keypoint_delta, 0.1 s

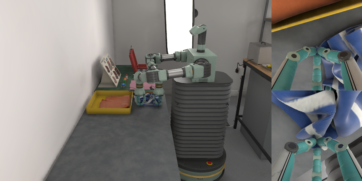R 178 816 1770, 0 100 0, 98 0 21, 4, tips 0 -9 147, 9 5 146, -9 6 147. L 21 816 1773, 0 100 0, -21 0 98, 4, tips 0 12 145, 8 -4 147, -9 -4 147. Base. Camera 1542, -1 37 93, 100 2 0

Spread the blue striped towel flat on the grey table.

R501475499481500496520500505t500523485i472484477m530482476 L500474499496501518503501483t500479487i470516475m529516476 B500500500
